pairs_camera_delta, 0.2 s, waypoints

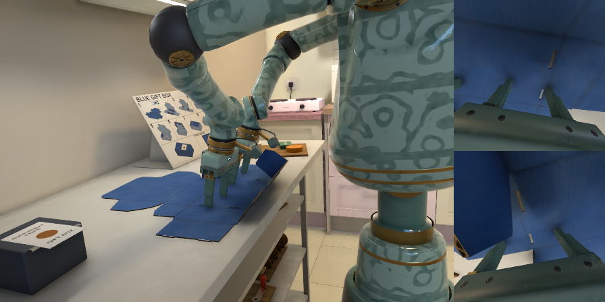R 35 71 1071, -21 93 31, -36 22 -91, 99. L -26 114 889, -10 95 29, -44 22 -87, 67. Base. Camera 1173, -8 -97 -21

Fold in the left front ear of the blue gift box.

R: position x=+1 y=+15 z=+4 rotation rx=-0.2 ry=+0.4 rz=-0.6 grip=+1 | L: position x=-2 y=-1 z=-37 rotation rx=+0.0 ry=+8.2 rz=+0.3 grip=-35 | base forward=+0 left=+0 turn_left=+0.0
